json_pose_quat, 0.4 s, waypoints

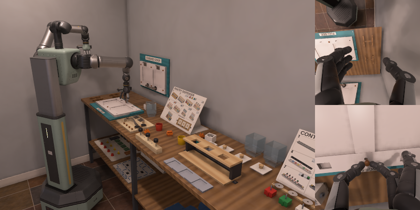R 575 -265 887, 1 6 -100, 51 86 6, 9, tips 0 -15 145, 23 85 141, 0 12 146, -23 85 141. L 577 191 1272, -1 0 -100, 63 77 -1, 76, tips 0 48 145, 23 -46 147, 0 -46 146, -23 -46 147. Base. Camera -1369 -1562 1619, 85 42 -32, 44 -90 0
{"right": {"position": [0.575, -0.265, 0.887], "rotation": [0.002, -0.265, -0.964, -0.033], "gripper": 0.009, "thumb": [0.000, -0.015, 0.145], "index": [0.023, 0.085, 0.141], "middle": [0.000, 0.012, 0.146], "ring": [-0.023, 0.085, 0.141]}, "left": {"position": [0.577, 0.191, 1.272], "rotation": [0.006, -0.336, -0.942, 0.003], "gripper": 0.076, "thumb": [0.000, 0.048, 0.145], "index": [0.023, -0.046, 0.147], "middle": [0.000, -0.046, 0.146], "ring": [-0.023, -0.046, 0.147]}, "base": [0.000, 0.000, 0.000]}

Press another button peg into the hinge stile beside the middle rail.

{"right": {"position": [0.573, -0.268, 0.882], "rotation": [-0.001, -0.266, -0.963, -0.038], "gripper": 0.000, "thumb": [0.000, -0.010, 0.143], "middle": [0.000, 0.006, 0.144], "ring": [-0.023, 0.085, 0.142]}, "left": {"position": [0.578, 0.191, 1.272], "rotation": [0.003, -0.335, -0.942, 0.003], "thumb": [0.000, 0.048, 0.144]}, "base": [0.001, 0.000, 0.000]}
